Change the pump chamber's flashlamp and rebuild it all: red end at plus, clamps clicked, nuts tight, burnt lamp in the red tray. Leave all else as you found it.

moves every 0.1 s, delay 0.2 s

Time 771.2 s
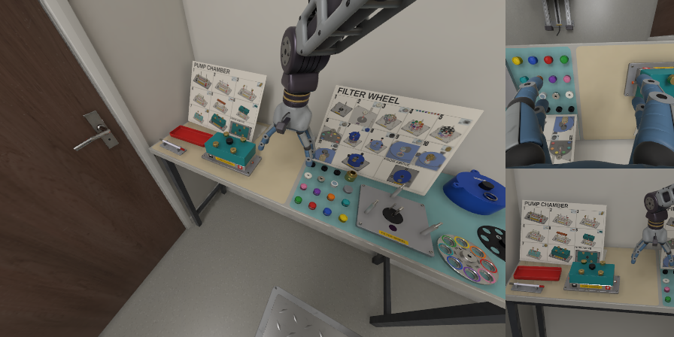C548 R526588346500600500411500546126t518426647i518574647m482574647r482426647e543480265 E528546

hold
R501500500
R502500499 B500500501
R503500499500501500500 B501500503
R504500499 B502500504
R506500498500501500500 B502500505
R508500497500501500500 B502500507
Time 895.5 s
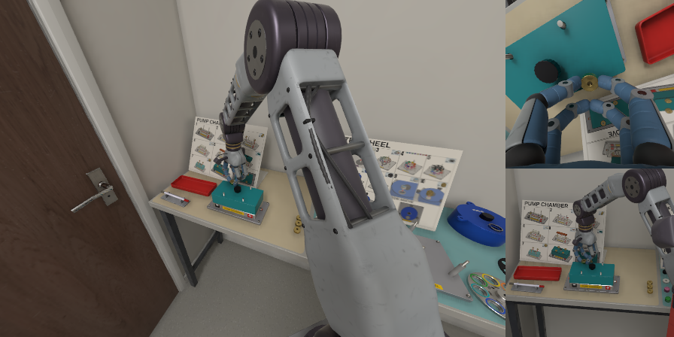C533 R482610400500600500423500564019t518483646i518518646m482506641r482494641e514498325 E482533

R491499501500442500500
R491499499500441500500
R491499497500441500500t500517493i500477490m500490495r500510495
R492499495500442500500t500516494i500479491m500491496r500509496
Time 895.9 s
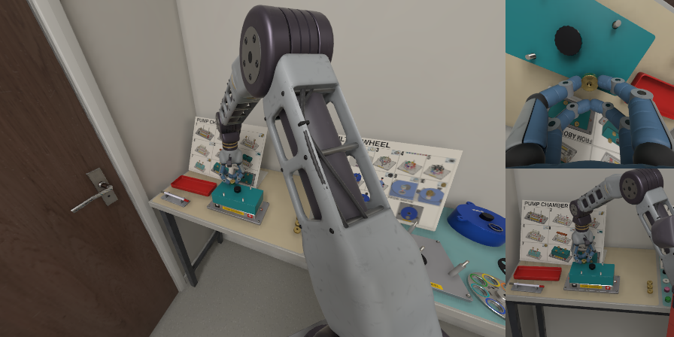C533 R479610401500600500401500483019t518483646i518518646m482506642r482495642e512499326 E482533

R493499494500442500500t500515494i500480492m500492496r500508496
R495499493500441499500i500481493m500493497r500507497
R497499492500441499500t500514494i500482493m500494497r500506497
R498500491500443500500t500512496i500485495m500495498r500505498
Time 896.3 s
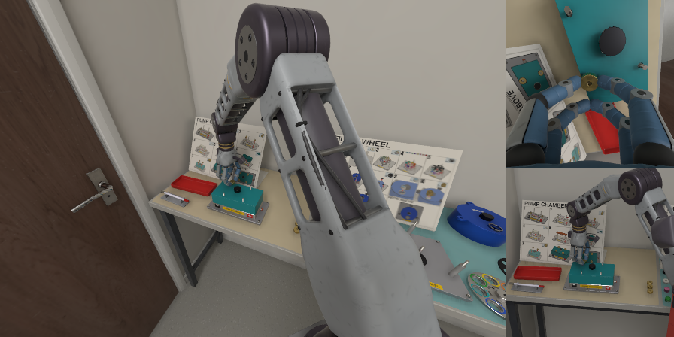C533 R476610399500600500441500419019t519482646i518518646m482506642r482494642e510499325 E482533

R499500493500460500500t500505498i500493498m500498499r500502499
R500499497500481500500t500499500i500500499m500499500r500501500
Ri500501500m500501500r500499500
hold
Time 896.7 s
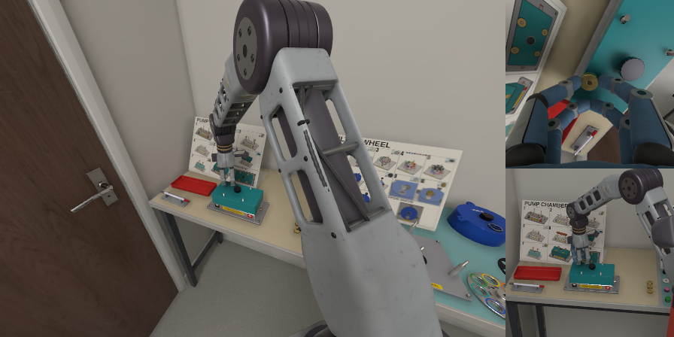C533 R475610396500600500517500401021t519482647i518518646m482506643r482494643e510498323 E482533

R500500500500500500500t500499500i500501500m500501500r500499500
Rt500498500i500502500m500502500r500498500
Rt500495500i500504500m500504500r500496500
R500500501500506500500t500497500m500506501r500494501
R501500504500527500500i500501500m500510502r500490502
R501500507500548500500m500510503r500490503
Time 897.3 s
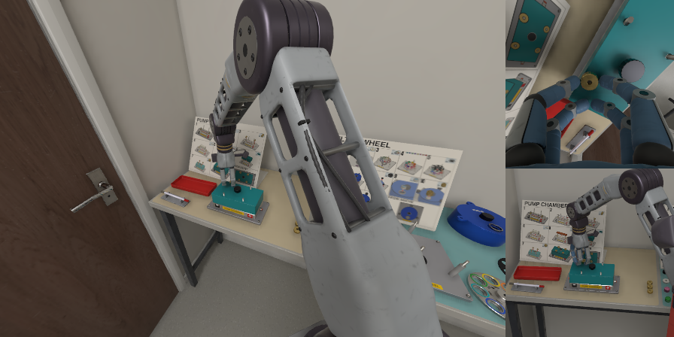C533 R475610396500600500519500402028t519478647i518522646m482509643r482491643e510497323 E482533

R502500509500558500500m500508503r500492503
R504500508500560500500m500505502r500495502
R506501507500560501500m500503501r500497501
R507500506500559501500
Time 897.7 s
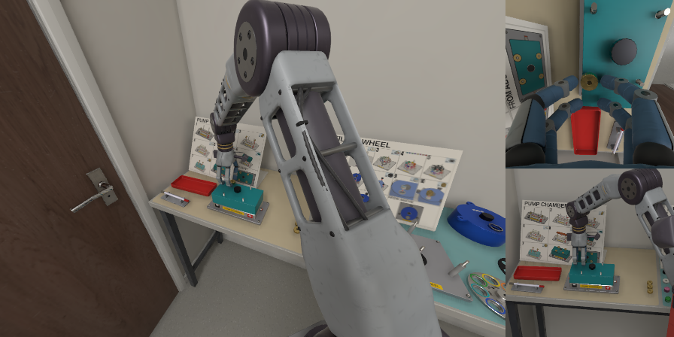C533 R475610398500600500460500408031t519477647i518523646m482520646r482480646e510499325 E482533

R508500504500559500500
R509500502500560500500t500502500i500498500m500498500r500502500
R509500499500560500500t500505500i500495500m500495500r500505500
R508500498500560500500t500505500
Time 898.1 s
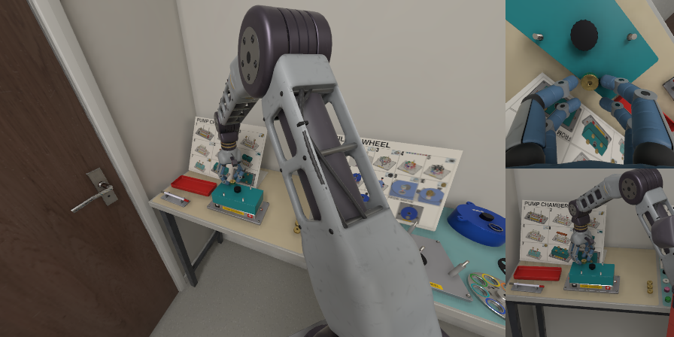C533 R478610401500600500407500463031t519477647i518523646m482522647r482478647e511499326 E482533

R507500496500559500500t500505500i500495500m500495500r500505500
R507500495500553501500t500504498i500495498m500495498r500505498
R504500497500532500500t500510496i500486495m500486495r500514495
R501500500500504500500t500515493i500477489m500479490r500521490
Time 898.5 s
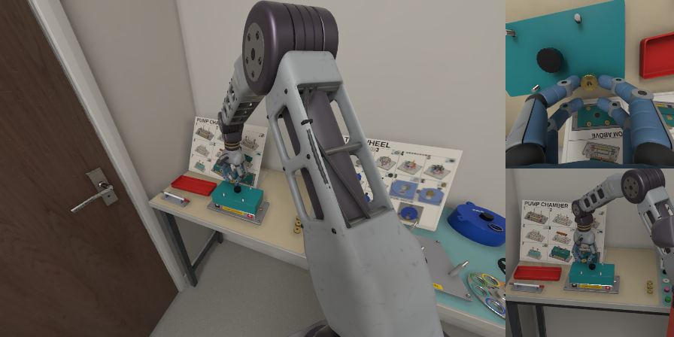C533 R482610400500600500419500559023t519481647i518519647m482518647r482482647e513498325 E482533

R497500503500473500500t500516493i500476489m500482491r500518491
R494499505500452500500t500517493i500475489m500487494r500513494
R492499504500443500500
R491499502500442500500t499515494i500478491m500490496r500510496
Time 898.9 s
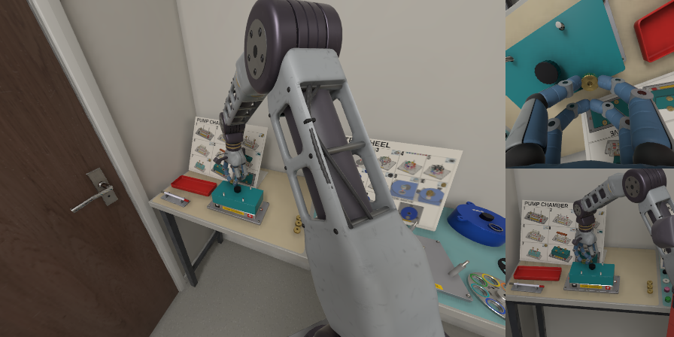C533 R482610400500600500426500567019t519483646i518518646m482506642r482494642e513498325 E482533

R491499500500442500500t499517493i500476489m500488494r500512494
R491499499500441500500i500476490
R492499497500441500500t500516494m500489495r500511495
R492499495500442500500i500477491
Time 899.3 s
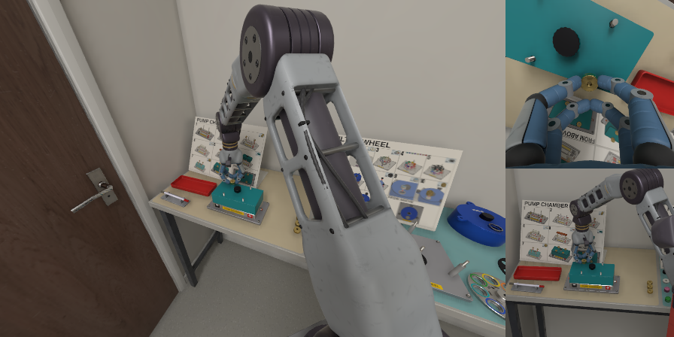C533 R479610401500600500401500487019t518483646i518518646m482506642r482494642e512499326 E482533

R494499494500442499500
R495500493500441499500t500515494i500479491m500491495r500509495
R497500491500441500500t500514495i500481492m500493497r500507497
R499500492500447500500t500509497i500487495m500496498r500504498
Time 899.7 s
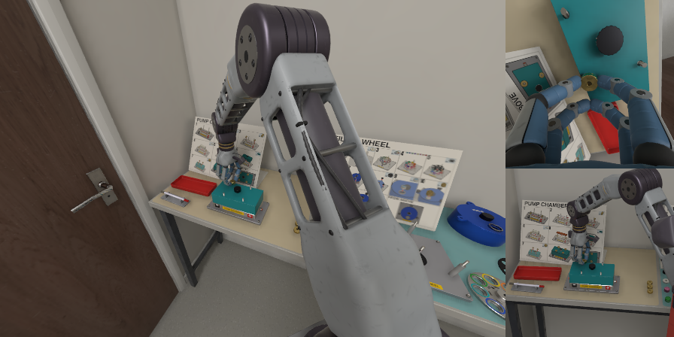C533 R476610399500600500446500416019t519483646i518518646m482506643r482494642e510499325 E482533

R500500495500466500500t500503499i500496499m500499499r500501499
R500500498500486500500t500500499i500501500m500500499r500500499
R500500499500496500500t500499500m500501500r500499500
hold
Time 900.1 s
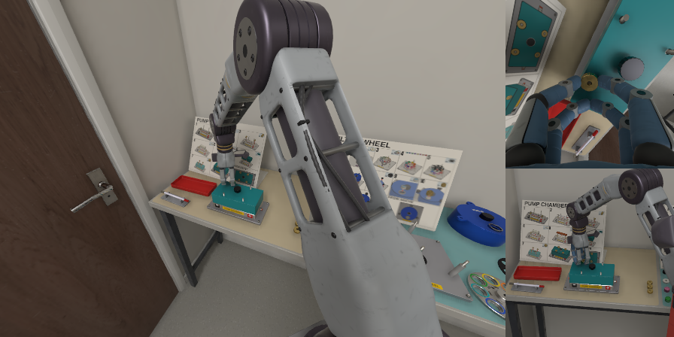C533 R475610396500600500516500401020t519482647i518518646m482506643r482494643e510498323 E482533

Rt500499500i500501500m500501500r500499500
Rt500497500i500503500m500503500r500497500
R500500500t499495500i500505500m500509502r500491502
R500500502500509500500i500503500m500512503r500488503
R500500505500532500500t500499500i500501500m500511503r500489503
